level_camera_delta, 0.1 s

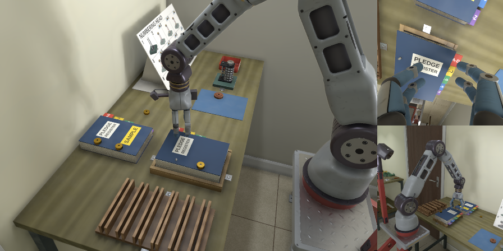R 7 627 742, 7 100 0, -7 0 100, 66, tips 18 -41 147, 18 41 147, -18 41 147, -18 -41 147. Base. Camera 747, 3 65 76, 100 -5 0

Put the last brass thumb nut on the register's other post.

R466501556501463500500t500500500i500501501m500500500r500500500 B500500500
